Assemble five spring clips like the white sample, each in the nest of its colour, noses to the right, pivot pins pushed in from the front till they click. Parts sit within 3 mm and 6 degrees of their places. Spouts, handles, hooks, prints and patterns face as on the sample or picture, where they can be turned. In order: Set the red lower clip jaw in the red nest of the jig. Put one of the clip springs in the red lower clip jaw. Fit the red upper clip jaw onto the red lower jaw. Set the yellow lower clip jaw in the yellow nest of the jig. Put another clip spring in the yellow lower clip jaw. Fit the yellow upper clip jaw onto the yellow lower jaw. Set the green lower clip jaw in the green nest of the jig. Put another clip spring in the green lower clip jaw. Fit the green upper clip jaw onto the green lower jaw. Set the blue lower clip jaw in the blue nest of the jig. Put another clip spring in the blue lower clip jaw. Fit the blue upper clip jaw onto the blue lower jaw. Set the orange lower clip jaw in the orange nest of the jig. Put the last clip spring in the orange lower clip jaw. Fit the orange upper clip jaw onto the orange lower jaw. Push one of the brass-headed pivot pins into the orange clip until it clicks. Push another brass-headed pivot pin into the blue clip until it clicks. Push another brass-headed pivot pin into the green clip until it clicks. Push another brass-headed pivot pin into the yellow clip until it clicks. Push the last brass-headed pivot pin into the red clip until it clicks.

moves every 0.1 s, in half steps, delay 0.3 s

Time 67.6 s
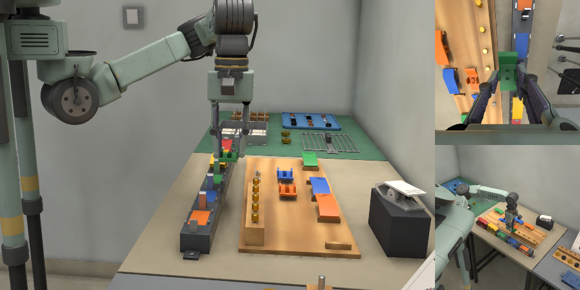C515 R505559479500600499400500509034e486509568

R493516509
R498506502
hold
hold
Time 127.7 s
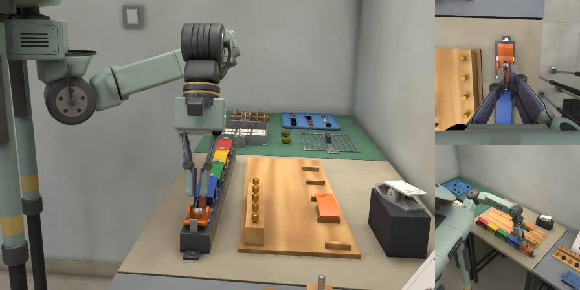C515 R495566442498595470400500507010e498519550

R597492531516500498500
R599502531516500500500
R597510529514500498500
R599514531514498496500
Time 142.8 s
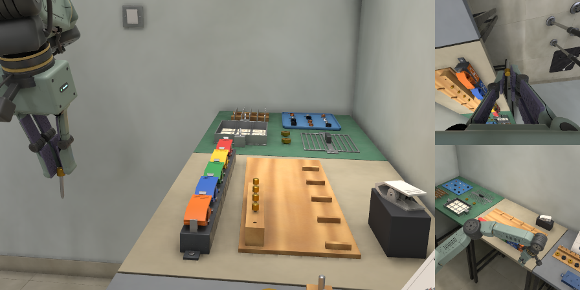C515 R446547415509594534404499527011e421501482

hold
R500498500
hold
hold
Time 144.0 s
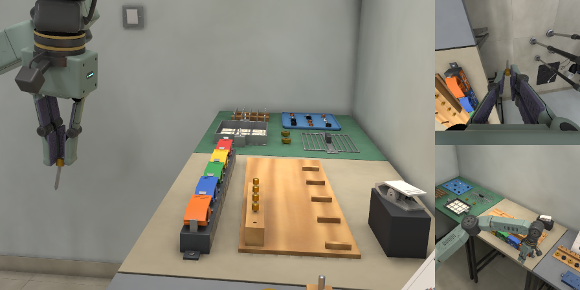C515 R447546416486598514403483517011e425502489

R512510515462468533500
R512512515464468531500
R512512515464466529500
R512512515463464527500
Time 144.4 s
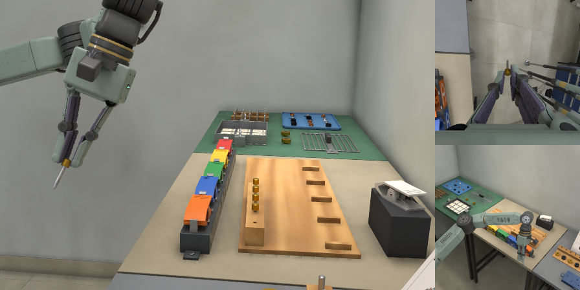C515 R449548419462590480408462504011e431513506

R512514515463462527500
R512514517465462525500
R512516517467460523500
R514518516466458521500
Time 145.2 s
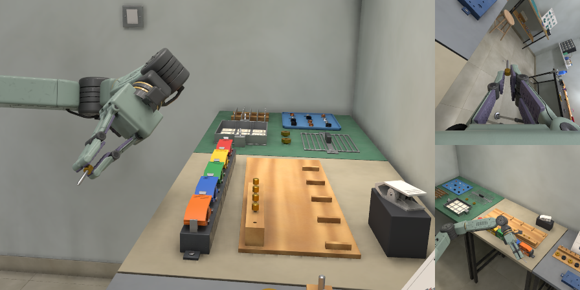C515 R455554425466546418433427487011e426546544

R516518514471452510500
R523524521475450507500e439538555
R520522517476450505500e452506551
R513516508478454503500e478456545
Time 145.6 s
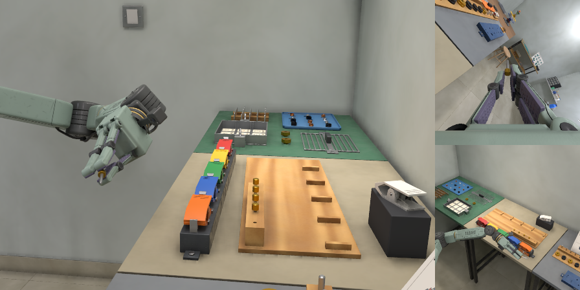C515 R458557428494522403447417485011e413564559

R506510503484464500500
R504508503492476497500e534338516
R507506505499480496500e533350494
R511506507501480496500e527382478
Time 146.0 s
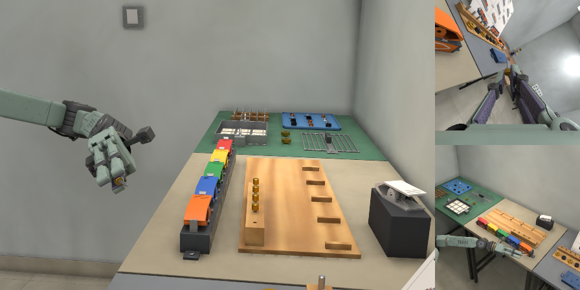C515 R461562431531504405456412482011e405557572

R518510512505474495500
R529516522511464492500
R533522524519456493500
R526526513526454495500e534418423
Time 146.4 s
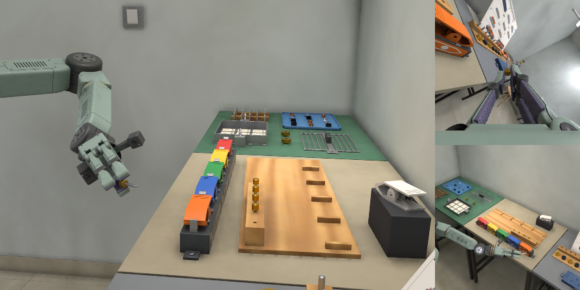C515 R463564433546503411457413475011e411529568

R521526505530452496500e538454422
R519526506534452499500e538492434
R515528506537454503500e537500428
R510528499537456505500e541510414
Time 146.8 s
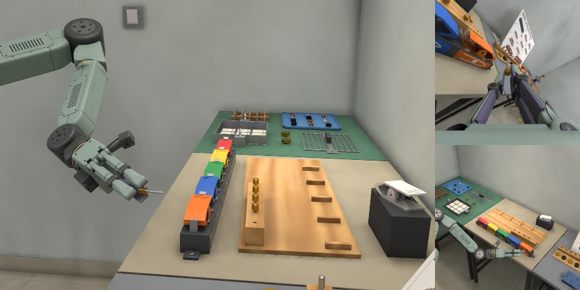C515 R469568436570512429464421451011e416513557

R505522495531464504500e535518429
R503516496519478504500
R506510497508488503500
R509504495
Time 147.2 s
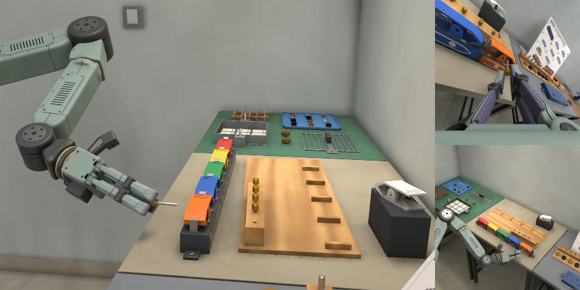C515 R472575438589529464488439421011e426513538

R509502495
hold
R500500500
hold
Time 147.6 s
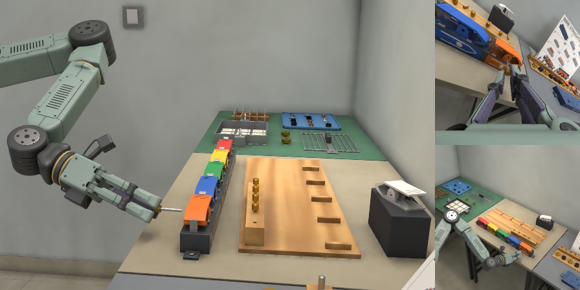C515 R474576437590532471494443418011e427514534

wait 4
R504500499500500498500
R508500499499500496500
R510500499499500496500
R512500498
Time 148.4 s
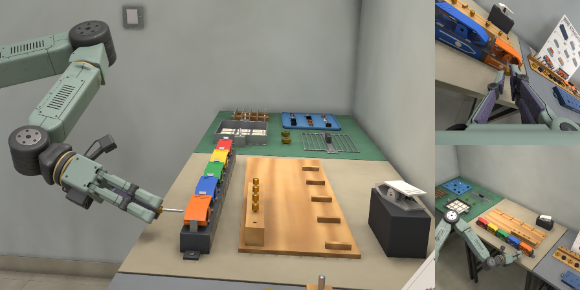C515 R474576437590531470493442419011e427514535

R512500498
R512500498
R512500498
R512500500
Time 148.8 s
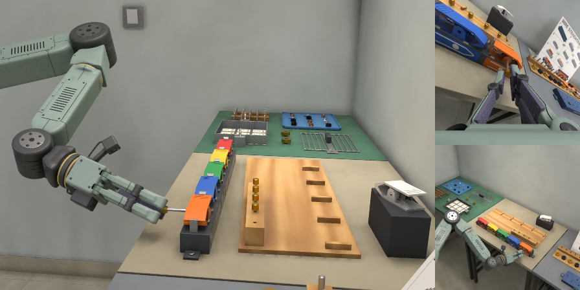C515 R476576437591529470492442419011e427515534

R512500500
R510500499
R510500499
R512500498
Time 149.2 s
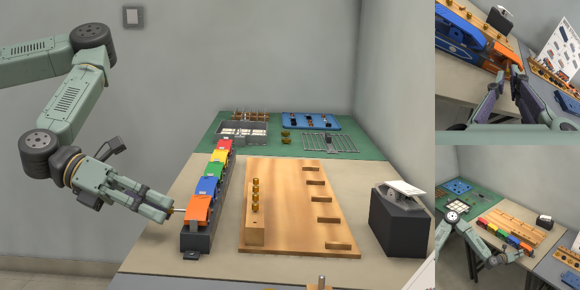C515 R479576437591529470492442419011e427515534

R514500498
R514500498
R514500500
R518502500
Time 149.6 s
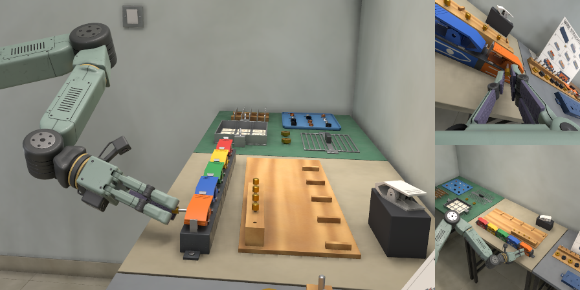C515 R481576436591529470492442419011e427516534

R522504499
R520504497
R520506497
R518506498
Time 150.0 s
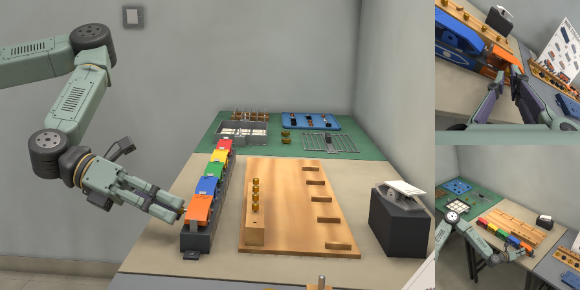C515 R484576436591529470492442419011e428516534

R518506498
hold
hold
R510502501
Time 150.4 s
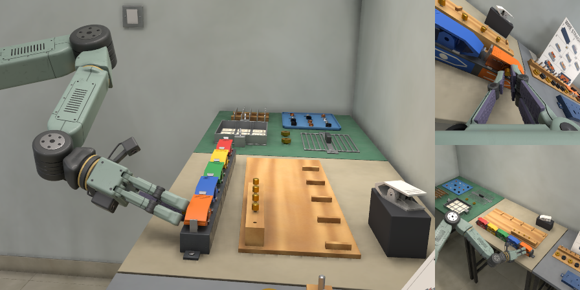C515 R485576436591529470492442419011e428517534

R502500502e498488500
R498500502
R496500501
hold
hold
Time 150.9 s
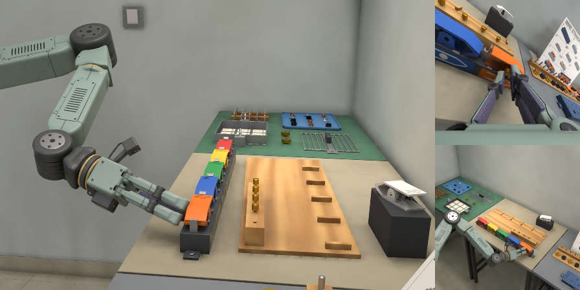C515 R485576436591529470492442419011e428516534

R498500500
hold
R498500500500500500513
hold
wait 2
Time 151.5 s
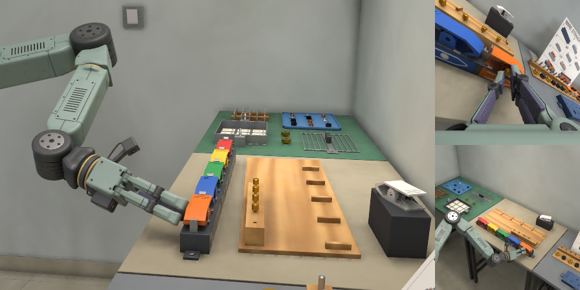C515 R485576436591529470492442419011e428516534

hold
hold
R490494503
R481486507
R489464506495500507500
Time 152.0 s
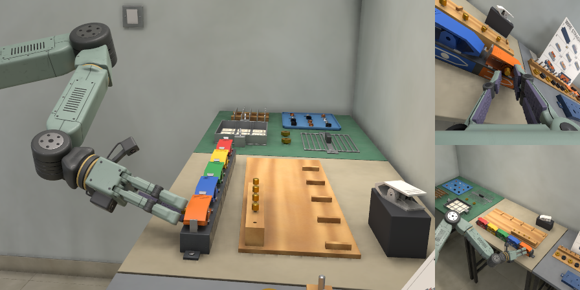C515 R484576436591529470492442419024e428516534

R502444502486500516500
R514436502475498526500e479494553
R521438503469496536500e479508555
R527448504463492541500e482502543
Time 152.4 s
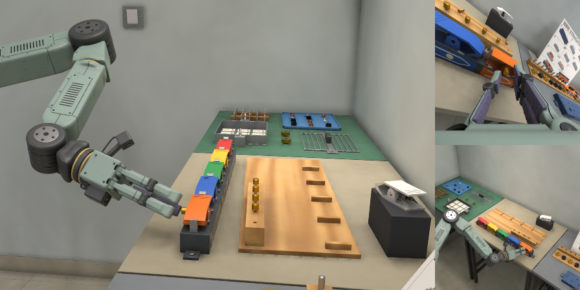C515 R482571437590532469494439421024e425511538

R529460502463490541500
R529474502463486541500
R531480504463484541500
R533486504465480541500
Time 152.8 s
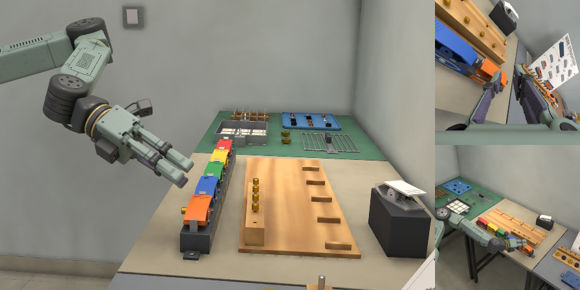C515 R487558438580547464517423438024e421511548

R533492504469478540500
R535498503469476540500e511516488
R535502503471474540500
R535504503473470542500
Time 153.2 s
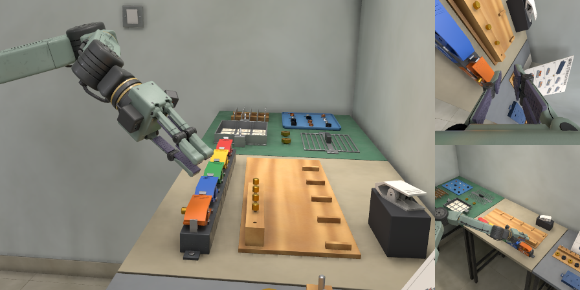C515 R494554438568560459549420464024e422515548

R535506503475468540500
R535510503479466539500
R535512505481464541500e517508459
R535514503483464539500e516504455
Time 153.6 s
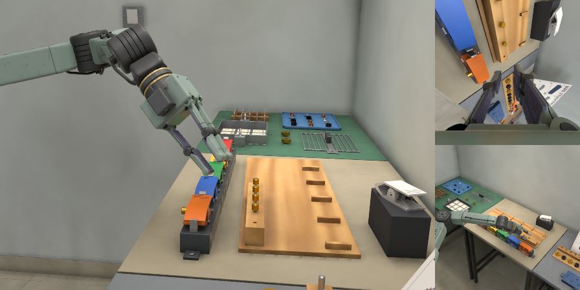C515 R501554439558570458574433490024e424518545

R535516503487462538500
R533518504489460538500
R533520504491458540500
R531524502495460537500
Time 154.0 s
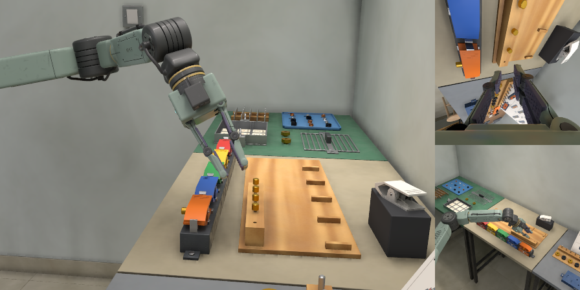C515 R509557440545580461589460520024e428521536

R529526502499460534500
R520522501501468526500
R512518502502480518500
R506510501501490508500
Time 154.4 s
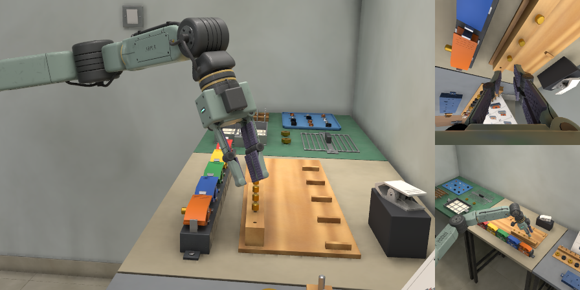C515 R516562440529590467585492553024e432523517

hold
R500500500
hold
hold
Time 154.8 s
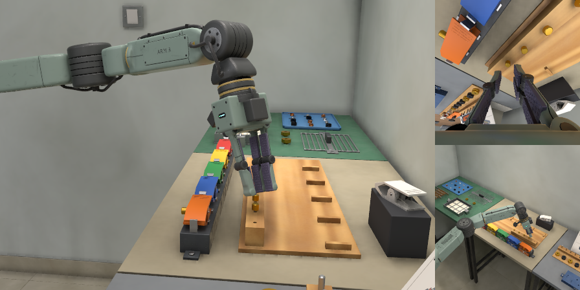C515 R519565441522593472577501564024e433524510

hold
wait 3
R502500500
hold
hold
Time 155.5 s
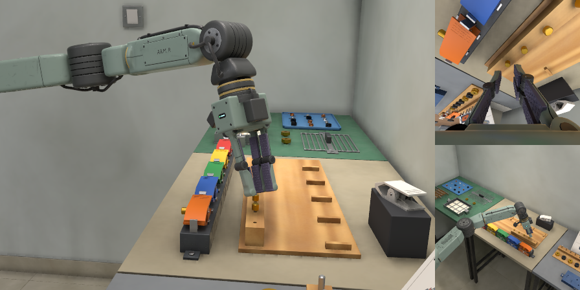C515 R519565441523593472577501564024e433524510

hold
R498512502
R498522502
R498528502e503508508
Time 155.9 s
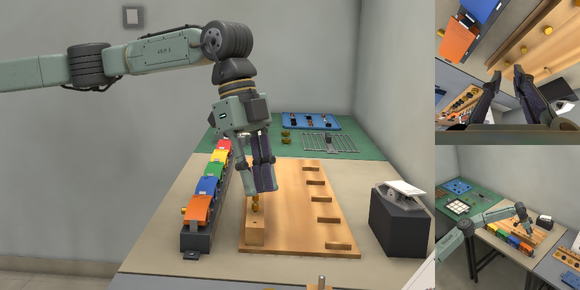C515 R519565441523593472577501564024e433524510

R498526500e501504508
R500514500
hold
hold
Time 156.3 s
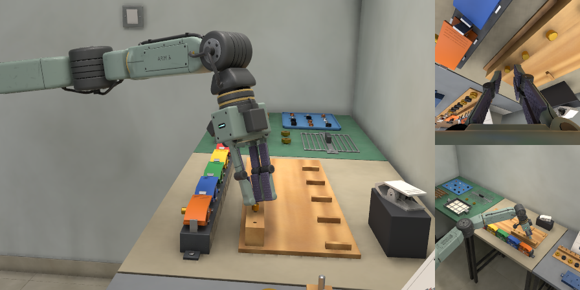C515 R519571441523593472577501564024e433525512

R500498500500500500476
hold
hold
hold
hold
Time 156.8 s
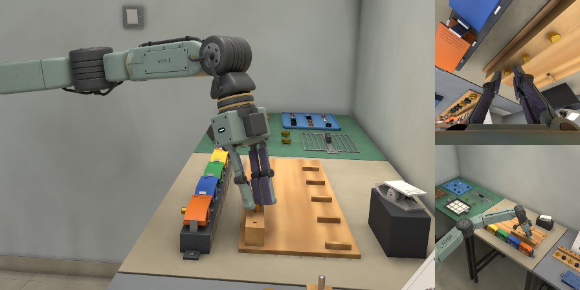C515 R519571441523593472577501564024e433526512

hold
hold
hold
R500482500
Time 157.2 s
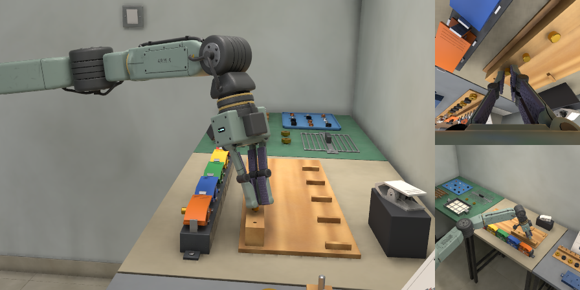C515 R519571441523593472577501564011e433526512

R500462500
R498440500500504498500
R494426501499510492500
R485422506499522478500
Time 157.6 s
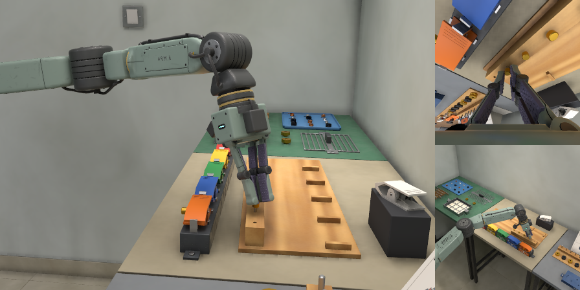C515 R519567441523593472577501564011e433524511

R474428514501536466500e486470589
R464442519505544461500e479476602
R458464520507544461500e477492598
R456480520509544458500e474500594
